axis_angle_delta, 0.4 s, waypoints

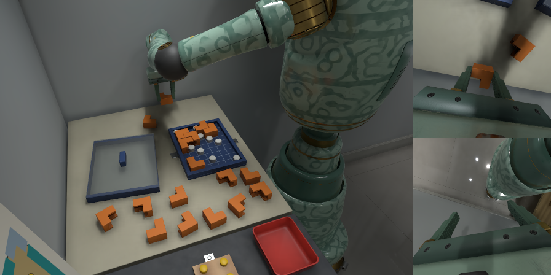R 131 -283 696, -26 4 -96, 3 100 3, 110. L 523 245 822, 0 -1 -100, 54 84 -1, 45. Base. Camera -202 898 1410, 48 -60 -64, -78 -63 0

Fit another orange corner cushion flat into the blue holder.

right position: 0.0 0.0 0.0
left position: -6.5 1.9 0.8; rotation: 0.01 0.02 1.00 24.5; gripper: 4.3
base: 0.0 0.0 0.0
